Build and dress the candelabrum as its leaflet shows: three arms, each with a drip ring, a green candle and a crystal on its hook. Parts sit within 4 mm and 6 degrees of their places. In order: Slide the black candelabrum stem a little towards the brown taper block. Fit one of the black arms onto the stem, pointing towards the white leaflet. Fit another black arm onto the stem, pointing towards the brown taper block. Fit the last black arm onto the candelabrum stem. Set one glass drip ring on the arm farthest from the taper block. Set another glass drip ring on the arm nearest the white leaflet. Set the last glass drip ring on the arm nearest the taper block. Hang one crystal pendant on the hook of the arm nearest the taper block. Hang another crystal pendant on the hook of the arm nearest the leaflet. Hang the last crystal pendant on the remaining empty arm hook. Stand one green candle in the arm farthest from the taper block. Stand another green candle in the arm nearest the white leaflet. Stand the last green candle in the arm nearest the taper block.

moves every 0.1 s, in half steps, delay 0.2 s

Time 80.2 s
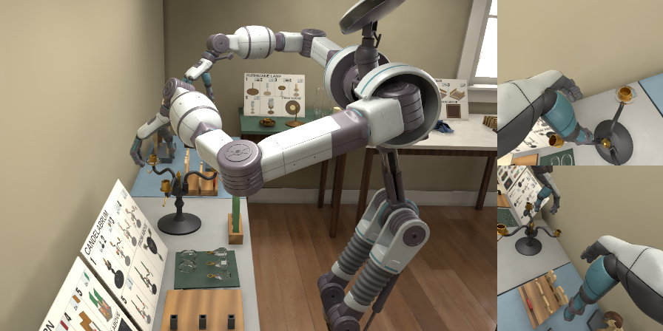C522 R444615731500600500420499441119t521486652i530630654m506630654e569561789 L423643621516598514594481527084t521494654i533390655m509390655e500611521

L548548391501486497500e565528407
L550560399498486501500e568528414
L551568407495486504500
L551572413492486507500
L553582421488488508500
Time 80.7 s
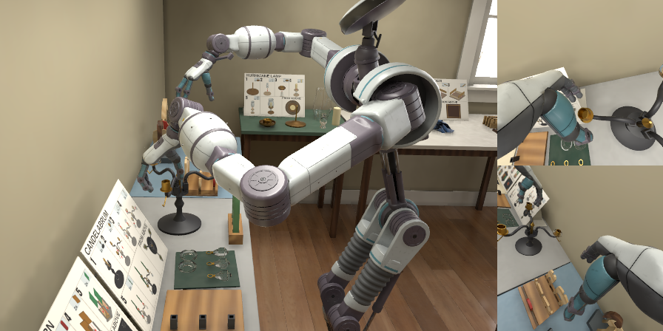C522 R444615731500600500420499441119t521486652i530630654m506630654e569560789 L436656592514597519589479540084t521494654i533390655m509390655e517619498

L551586428486488509500e561524448
L550588432484488509500e557520455
L549588435484488509500e555520462
L546586438484488509500e553524469
L541582443486488509500e547524475
